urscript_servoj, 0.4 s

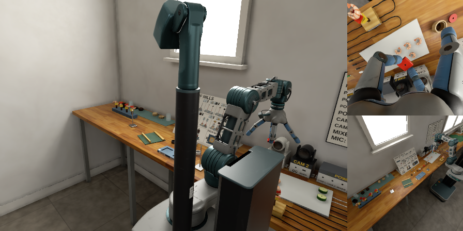R joints 97 1 14 80 -3 86 -28, -8 -549 1099, 0 0 -100, 40 -92 0, 28, tips 0 -24 156, 111 0 148, 0 23 157, -117 0 145. Torso joints 586. Base. Camera -366 514 1558, 66 -67 -33, -71 -71 2
servoj([1.6910, 0.0174, 0.2446, 1.3905, -0.0488, 1.5043, -0.4957])
rq_move(211)
set_thumb([0.000, -0.024, 0.156])
set_index([0.111, 0.000, 0.148])
set_middle([0.000, 0.023, 0.157])
set_ring([-0.117, 0.000, 0.145])
set_torso([0.586])
set_base([0.000, 0.000, 0.0000])

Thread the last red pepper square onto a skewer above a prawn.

rq_move(234)
set_thumb([0.000, -0.023, 0.156])
set_middle([0.000, 0.021, 0.155])
set_ring([-0.116, 0.000, 0.144])
set_base([0.050, 0.000, 0.0019])
